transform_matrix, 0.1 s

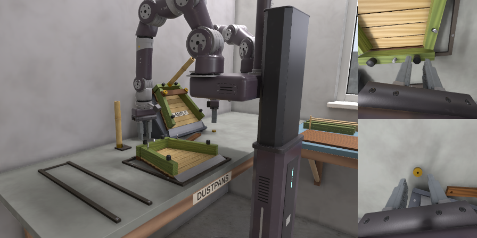R 355 -335 75, 0 0 -100, -51 86 0, 44. L 341 231 98, 0 0 -100, 26 97 0, 26. Base. Camera -456 922 388, 64 -74 -20, -75 -66 0
right matrix: -0.860 -0.511 -0.001 0.355 -0.511 0.860 0.004 -0.335 -0.001 0.004 -1.000 0.075; gripper: 0.044
left matrix: -0.967 0.256 0.003 0.341 0.256 0.967 0.001 0.231 -0.003 0.001 -1.000 0.098; gripper: 0.026
base: 0.000 0.000 0.000

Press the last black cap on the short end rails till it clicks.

left matrix: -0.967 0.256 0.003 0.341 0.256 0.967 0.000 0.230 -0.002 0.001 -1.000 0.101
